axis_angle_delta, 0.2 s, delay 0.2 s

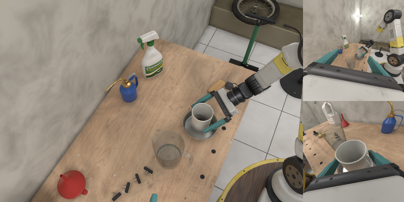R 483 -247 87, 59 63 -50, 73 -68 0, 110. L 385 184 488, 36 -85 -39, -93 -27 -27, 110. Camera 354 292 1112, 29 -43 -85, -88 -47 -6

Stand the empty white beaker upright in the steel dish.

right position: -1.1 -1.2 0.9; rotation: -0.30 -0.95 0.03 0.1
left position: 0.0 0.0 0.0
